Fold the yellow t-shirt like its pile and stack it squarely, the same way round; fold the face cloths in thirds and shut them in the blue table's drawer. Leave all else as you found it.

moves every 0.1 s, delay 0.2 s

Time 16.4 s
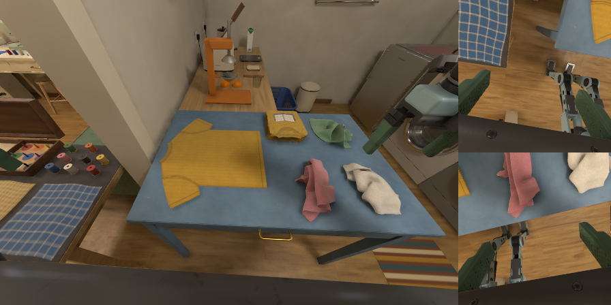C548 R586561304500600500600500495110e636540255 L387562294512599499599488492110e355524223 E503548

L522522510501507492500e497530517
L527520512500509492500
L532518513501510493500
L536518514501511494500e505524530
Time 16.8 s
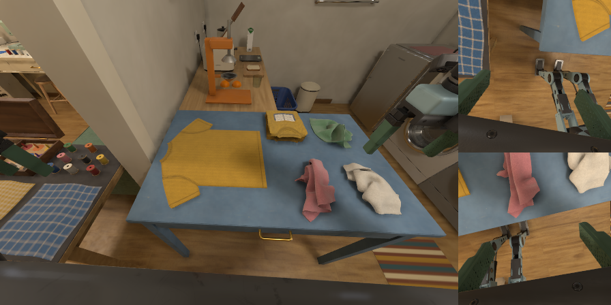C548 R586560304500600500600500495110e636540255 L396571298523597499596477483110e353537229 E503548

L539515514501513496500e508520534
L542511513502514497500e510514535
L544508512502515498500e512510536
L545506511503516499500e515507538
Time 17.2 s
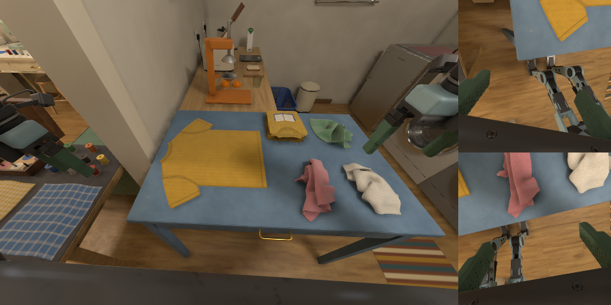C548 R586561304500600500600500495110e636540255 L412579304530595495589470465110e356548242 E503548

L544503509503516501500e517501538
L542502506504516503500e519496537
L539500505504515504500e520491535
L536500503504514505500e520487532
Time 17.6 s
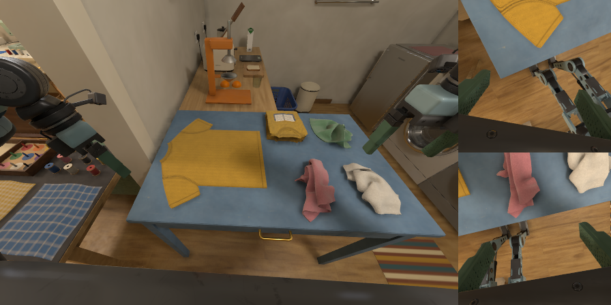C548 R586561304500600500600500495110e636540255 L432581308528596491578472444110e362551259 E503548

L532500502504514506500e520485529
L527499501505513507500e521483526
L523499501505512507500e520481522
L519499500504510507500e518481518
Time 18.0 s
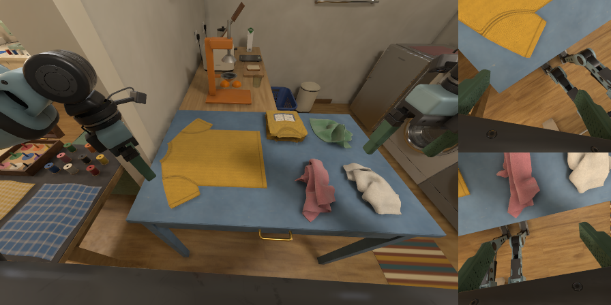C548 R586560304500600500600500495110e636540255 L447581310518598492565482426110e371545274 E503548

L515499500504508507500e517481515
L512499500504507506500e515484512
L509499500503506505500e512487509
L506499500502505504500e508490506
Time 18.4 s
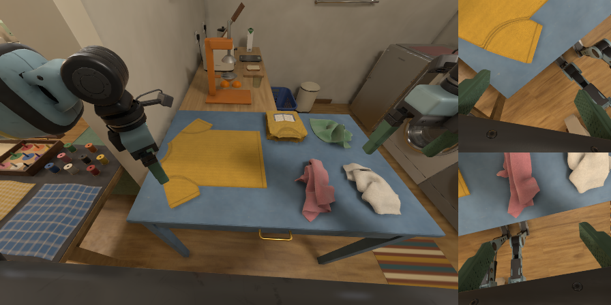C548 R586561304500600500600500495110e636540255 L455581310506600497554494416110e380537282 E503548

L504500500502503503500e506492504
L502500500501502502500e503495502
hold
hold
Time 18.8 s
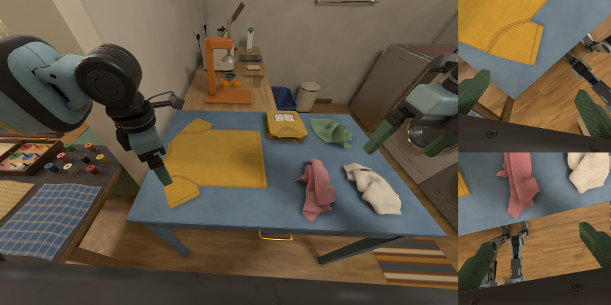C548 R586560304500600500600500495110e636540254 L458580310500600500549500413110e384532285 E503548

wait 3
R499500500
R496501500500500502500
R492501500499500504500
R489502500498500505500
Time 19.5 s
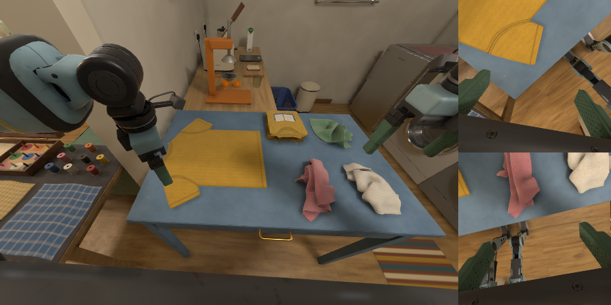C548 R586560304500600500600500495110e636540255 L458580310500600500549500413110e384532285 E503548

R484502500498500507500e499499502
R480502500498501509500e499499502
R476502500497502511500e498499503
R472501499496502513500e498498503
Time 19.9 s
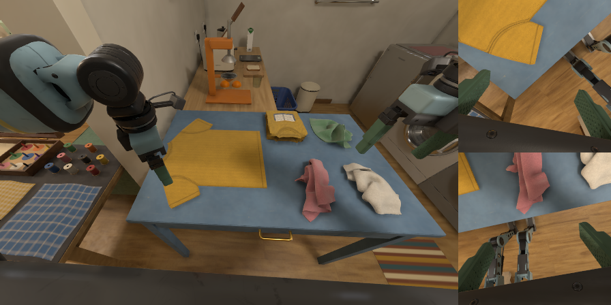C548 R581561304492600498600508495110e635540255 L458580310500600500549500413110e384532285 E503548

R468500498495503515500e498499503
R465498497493504516500e498501504
R462495497492505518500e497500505
R460491497491506519500e496502507
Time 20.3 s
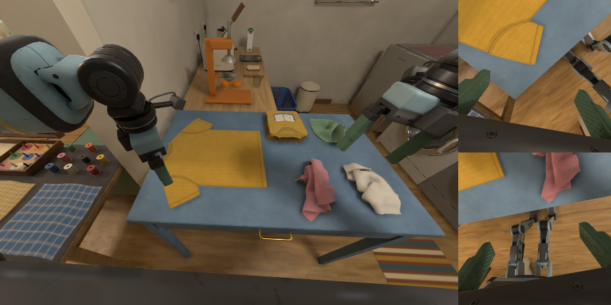C548 R569562304473596492596526490110e634540257 L458581310500600500549500413110e384532286 E503548

R458488497489507520500e496501507
R457484497486509521500e496499506
R457479499484511522500e496500506
R458476502482512523500e495501507
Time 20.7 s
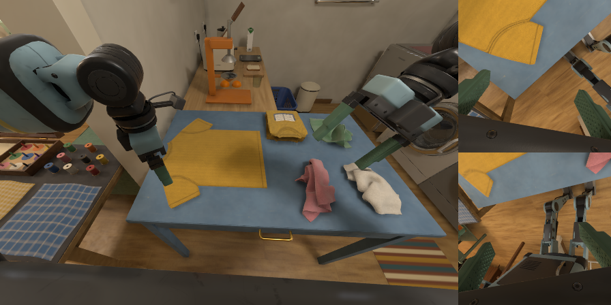C548 R551558302447583483584549476110e632540260 L458580310500600500549500413110e384532285 E503548

R460473506479513523500e495502508
R463469510476515522500e495500507
R466468516474517522500e494501508
R469466522472518522500e494501508
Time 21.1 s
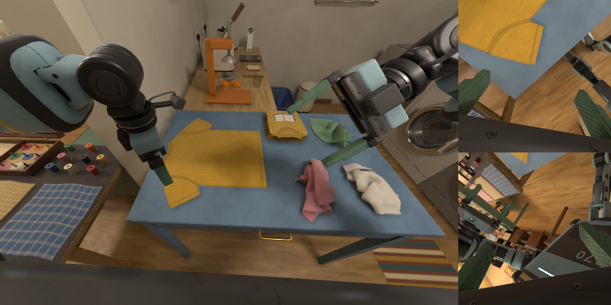C548 R533548302420554475558562447110e630540263 L458580310500600500549500413110e384531285 E503548

R474470529469519521500e494502508
R480471537467520520500e493499508
R485477544465520518500e493499508
R489484548463521517500e492500509
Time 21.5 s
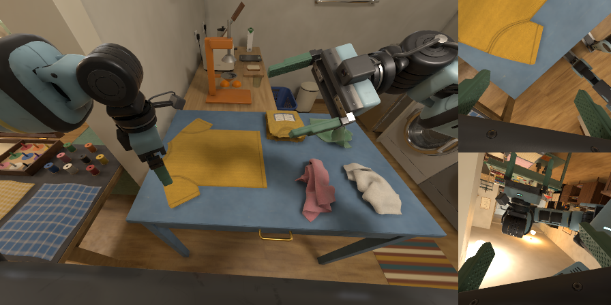C548 R519533312403516484521544413110e627540267 L458580310500600500549500413110e384531285 E503548

R491490549462521516500e492500509
R493495547462520515500e492500509
R495502545461519514500e492499509
R498510544460519512500
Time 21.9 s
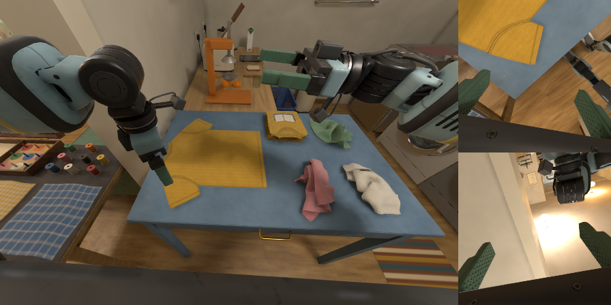C548 R513526332401491514487490401110e624540271 L458581310500600500549500413110e384532286 E503548

R501518541461520511500
R503525537461520510500
R505529532462520509500
R506529527464520507500e489494509
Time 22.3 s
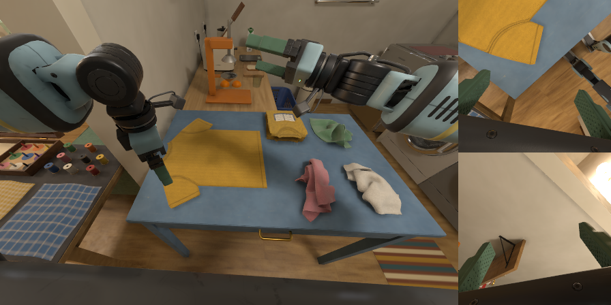C548 R512529351412492548469434432110e620538275 L458580310500600500549500413110e384531285 E503548

R507531521465519506500e490495508
R507533513466519505500
R508535506467519503500
R507535499468518502500
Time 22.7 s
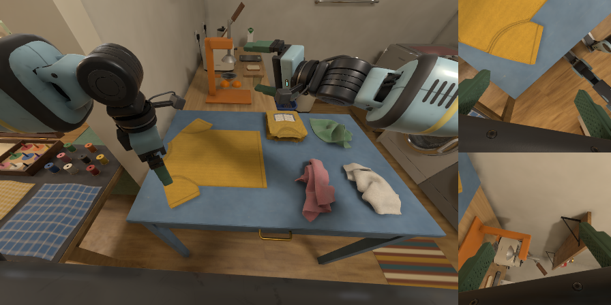C548 R514543363430517569466407488110e615536279 L458580310500600500549500413110e384532285 E503548

R507535493469517501500
R508534487471516499500
R508532482472515497500
R508529477473514496500
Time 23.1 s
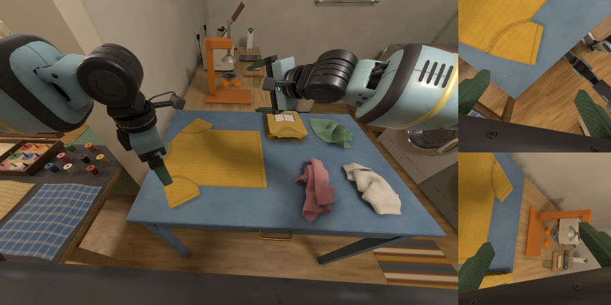C548 R517559363448550570474413543110e611533282 L458580310500600500549500413110e384532285 E503548

R508526474474514496500
R508523472476513495500
R508519471478511494500
R507515470480510493500
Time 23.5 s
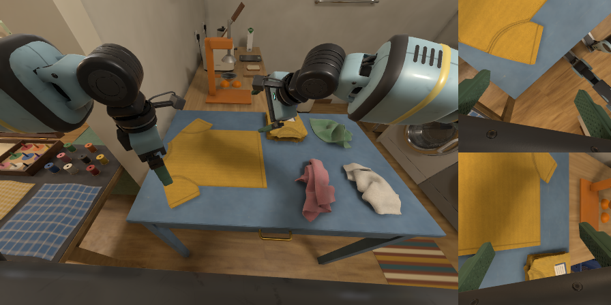C548 R521572354466578553484440579110e607530284 L458580310500600500549500413110e384532285 E503548

R507511471481509493500
R507508472483508493500
R507506474485507493500
R507504476487505493500
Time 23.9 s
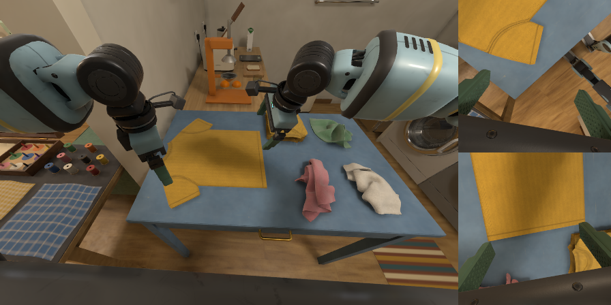C548 R524578342479592533493465593110e603528286 L458580310500600500549500413110e384532285 E503548

R506502479489504494500
R505500482490504495500
R504500485492504495500
R504500488493503496500
